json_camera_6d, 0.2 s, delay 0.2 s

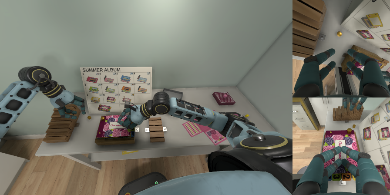R -112 116 509, -77 43 47, -2 -76 66, 0, tips 18 -6 131, 19 7 131, -19 8 131, -19 -5 131. L -338 73 526, 24 67 70, 86 -49 18, 28, tips 19 22 131, 19 -22 131, -19 -22 131, -19 22 131. Base. Head -20 49. Camera 565, 0 -66 -75
{"right": {"position": [-0.112, 0.116, 0.509], "rotation": [-0.637, -0.495, -0.591, -0.021, -0.755, 0.655], "gripper": 0.000, "thumb": [0.018, -0.006, 0.131], "index": [0.019, 0.007, 0.131], "middle": [-0.019, 0.008, 0.131], "ring": [-0.019, -0.005, 0.131]}, "left": {"position": [-0.338, 0.073, 0.526], "rotation": [-0.459, -0.555, 0.694, 0.856, -0.486, 0.178], "gripper": 0.028, "thumb": [0.019, 0.022, 0.131], "index": [0.019, -0.022, 0.131], "middle": [-0.019, -0.022, 0.131], "ring": [-0.019, 0.022, 0.131]}, "base": [0.000, 0.000, 0.000], "head": [-0.350, 0.850]}

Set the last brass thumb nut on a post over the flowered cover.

{"right": {"position": [-0.111, 0.118, 0.511], "rotation": [-0.637, -0.497, -0.589, -0.021, -0.753, 0.658], "gripper": 0.000, "thumb": [0.018, -0.003, 0.129], "index": [0.019, 0.002, 0.129], "middle": [-0.019, 0.004, 0.129], "ring": [-0.019, 0.000, 0.129]}, "left": {"position": [-0.332, 0.091, 0.574], "rotation": [-0.584, -0.545, 0.602, 0.810, -0.442, 0.385], "gripper": 0.028, "thumb": [0.019, 0.022, 0.131], "index": [0.019, -0.022, 0.131], "middle": [-0.019, -0.022, 0.131], "ring": [-0.019, 0.022, 0.131]}, "base": [0.000, 0.000, 0.000], "head": [-0.350, 0.850]}
